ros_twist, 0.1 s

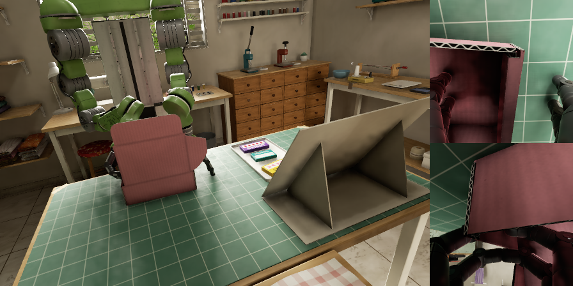R 492 -62 59, 70 -22 -68, 32 95 2, 7, tips 18 -12 130, 18 11 128, -18 5 129, -18 -5 129. L 484 149 15, 1 0 -100, -5 100 0, 126, tips 19 74 147, 18 -74 147, -18 -74 147, -18 74 146. Base. Camera 1206 88 453, -89 19 -41, 25 96 -9

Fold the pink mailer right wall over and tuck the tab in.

right_twist: {linear: {x: 0.007, y: -0.001, z: 0.045}, angular: {x: -0.10, y: -0.27, z: 0.01}}
right_gripper: {position: 0.000}
right_thumb: {thumb_x: 0.000, thumb_y: 0.000, thumb_z: 0.000}
right_index: {index_x: 0.000, index_y: 0.000, index_z: 0.000}
right_middle: {middle_x: 0.000, middle_y: 0.000, middle_z: 0.000}
right_ring: {ring_x: 0.000, ring_y: 0.000, ring_z: 0.000}
left_twist: {linear: {x: 0.007, y: 0.003, z: -0.004}, angular: {x: 0.00, y: 0.00, z: 0.00}}
left_gripper: {position: 0.117}
left_thumb: {thumb_x: 0.000, thumb_y: 0.000, thumb_z: 0.000}
left_index: {index_x: 0.000, index_y: 0.000, index_z: 0.000}
left_middle: {middle_x: 0.000, middle_y: 0.000, middle_z: 0.000}
left_ring: {ring_x: 0.000, ring_y: 0.000, ring_z: 0.000}
cmd_vel: {linear: {x: -0.001, y: 0.001}, angular: {z: 0.01}}
